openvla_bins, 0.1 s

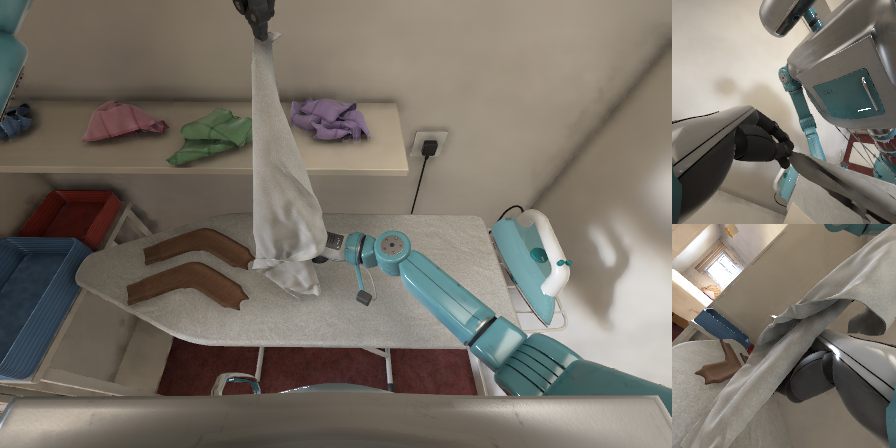R -94 65 647, -62 29 73, -73 -56 -40, 0, tips 15 38 123, 21 48 125, 5 40 121. L -81 -199 295, 19 68 70, -78 -33 53, 0, tips 15 -54 122, 21 -60 125, 5 -39 121. Base. Head 0 54. Camera 1586, 0 -58 -81

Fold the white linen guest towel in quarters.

128 128 128 128 128 128 0 128 128 128 128 128 128 128 128 128 128 128 128 128 128 128 0 128 128 128 128 128 128 128 128 128 128 128 128 128 128
